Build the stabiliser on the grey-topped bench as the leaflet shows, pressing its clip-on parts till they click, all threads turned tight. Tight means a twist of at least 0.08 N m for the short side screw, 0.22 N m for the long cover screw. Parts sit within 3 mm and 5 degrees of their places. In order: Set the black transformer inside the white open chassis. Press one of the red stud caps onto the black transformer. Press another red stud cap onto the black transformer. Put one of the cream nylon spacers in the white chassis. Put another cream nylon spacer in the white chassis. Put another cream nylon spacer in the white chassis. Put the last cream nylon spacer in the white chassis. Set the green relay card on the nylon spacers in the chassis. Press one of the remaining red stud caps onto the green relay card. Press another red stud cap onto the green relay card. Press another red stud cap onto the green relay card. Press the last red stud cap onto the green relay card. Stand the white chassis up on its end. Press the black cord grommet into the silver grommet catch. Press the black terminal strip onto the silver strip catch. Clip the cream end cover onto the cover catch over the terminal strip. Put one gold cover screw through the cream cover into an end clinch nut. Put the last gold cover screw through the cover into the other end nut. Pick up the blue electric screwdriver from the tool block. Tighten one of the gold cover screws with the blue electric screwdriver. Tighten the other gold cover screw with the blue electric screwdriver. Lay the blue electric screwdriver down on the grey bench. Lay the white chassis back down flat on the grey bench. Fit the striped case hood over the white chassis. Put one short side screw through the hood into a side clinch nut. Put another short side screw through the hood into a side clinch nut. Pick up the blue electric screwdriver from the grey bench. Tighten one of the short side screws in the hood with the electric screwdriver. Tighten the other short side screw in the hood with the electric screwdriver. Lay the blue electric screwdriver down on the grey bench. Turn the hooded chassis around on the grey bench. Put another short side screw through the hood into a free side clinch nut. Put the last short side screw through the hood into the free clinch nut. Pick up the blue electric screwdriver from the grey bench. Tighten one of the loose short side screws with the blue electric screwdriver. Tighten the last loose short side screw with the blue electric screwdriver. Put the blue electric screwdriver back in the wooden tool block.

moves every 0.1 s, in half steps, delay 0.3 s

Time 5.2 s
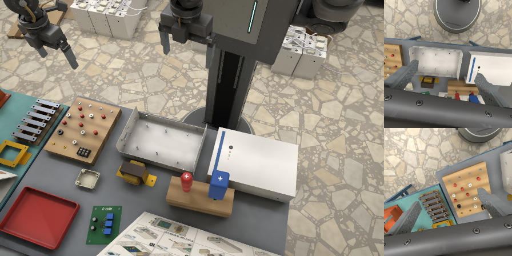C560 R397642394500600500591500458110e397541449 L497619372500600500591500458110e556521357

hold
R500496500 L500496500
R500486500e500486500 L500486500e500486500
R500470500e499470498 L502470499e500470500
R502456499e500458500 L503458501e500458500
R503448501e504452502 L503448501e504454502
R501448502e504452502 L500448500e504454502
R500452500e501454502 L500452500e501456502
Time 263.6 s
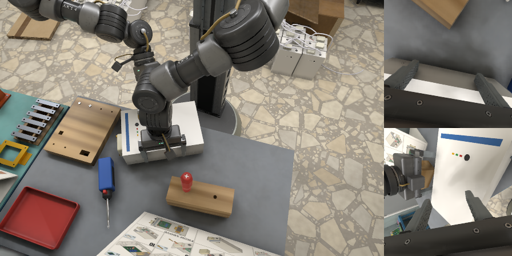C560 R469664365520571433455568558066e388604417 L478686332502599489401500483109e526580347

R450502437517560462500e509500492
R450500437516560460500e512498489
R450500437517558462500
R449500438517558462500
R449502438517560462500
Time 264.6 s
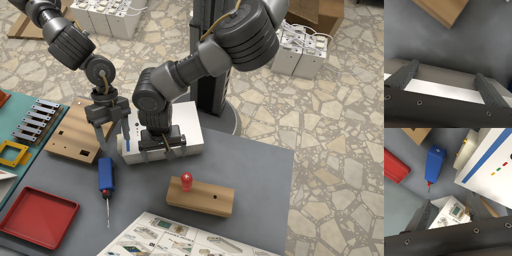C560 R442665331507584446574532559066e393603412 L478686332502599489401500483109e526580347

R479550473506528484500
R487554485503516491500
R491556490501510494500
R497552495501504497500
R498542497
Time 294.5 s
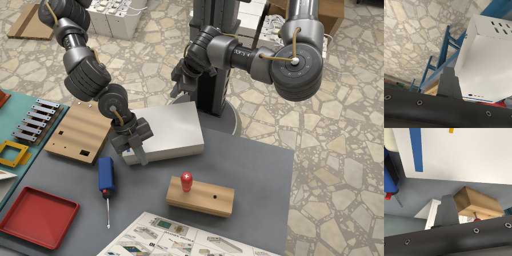C560 R464676322526588459585500553000e413609402 L483676386454589496509501400000e555600342

R500530507 L503530493
R497518509 L503520491
R492508510e487500506 L508508490
R485502510 L512502489
R476500514 L525500483e529488493
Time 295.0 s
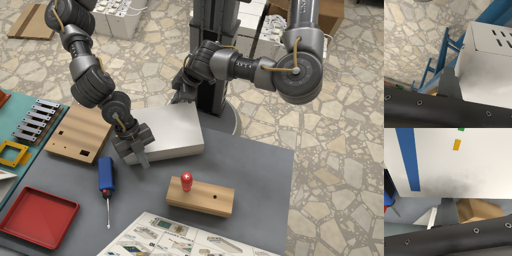C560 R464685323526588459585500553000e415613404 L483685384455589496508500400000e560607344

R465504524 L538500474
R456506535 L547500466
R451506545 L551500461
R452506554 L549500455497498499500
R458506560 L543500449
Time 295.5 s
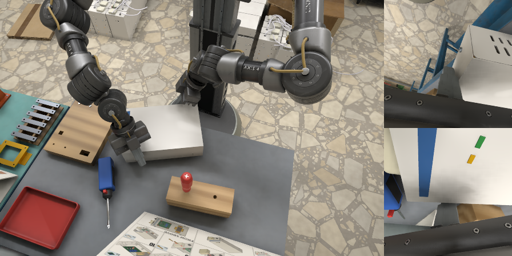C560 R460686326526587458585500553000e410613406 L487687382455589497508501400000e566607343

R465508567 L538500445
R472508570 L534500443
R482508573502498499500 L529500439
R490506574 L523500434
R498506576 L516500431e525474495
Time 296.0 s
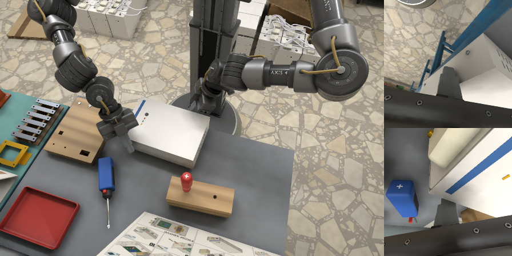C560 R449685338526587458585500553000e396615417 L499686374455589497507501400000e583604343

R505506572 L510500428
R510506568e477506537 L501500427
R514504563 L494500427
R521502560 L485500431
R527502561 L477498431
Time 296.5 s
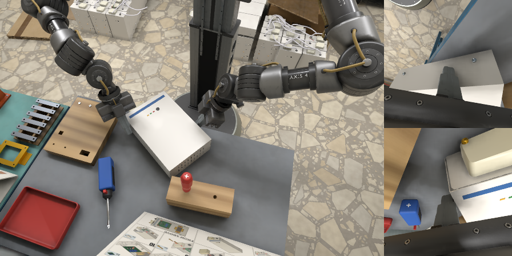C560 R447686355526587459585500553000e386619430 L505686360455589498507501400000e591599343

R533502560 L467494440
R540502555 L460494445
R547502552 L456494450
R551502547 L453494455e457494490
R558502543 L446494459
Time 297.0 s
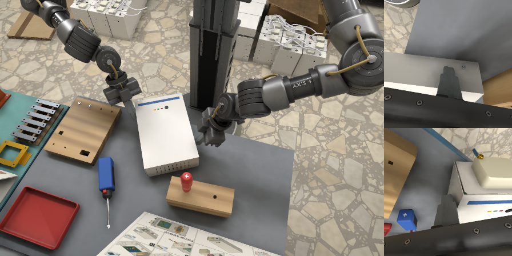C560 R450686370525587459585501553000e382621437 L503687344456590497508500400000e589596342

R565502538 L440496465
R567502532 L437496475
R568502526e537518473 L436496480
R571502519e543516464 L434496484
R574500513e551518461 L431496491
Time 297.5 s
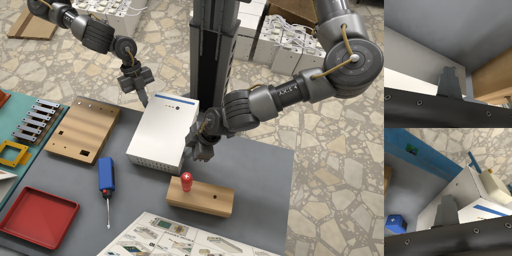C560 R460686382525588458585501553000e386625438 L494687332456590496509499400000e579595340

R574500506e557518459 L430496499
R570496496 L429496509
R567496491 L430496518
R564496488 L435496525
R555496485 L445496530
